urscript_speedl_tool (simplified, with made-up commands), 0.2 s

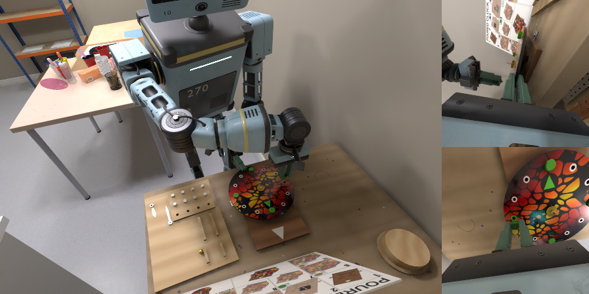R 166 601 484, 0 100 0, -96 0 -28, 17. L 32 651 555, 44 0 -90, -1 100 0, 6. Base. Camera 685, -5 69 72, 100 8 0

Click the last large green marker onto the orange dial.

right: speedl(in_tool([0.002, -0.015, 0.066, 0.00, 0.00, 0.00]), a=5)
right: rq_move(237)
left: speedl(in_tool([0.000, 0.000, 0.000, 0.00, 0.00, 0.00]), a=5)
left: rq_move(255)
set_base([0.000, 0.000, 0.00])
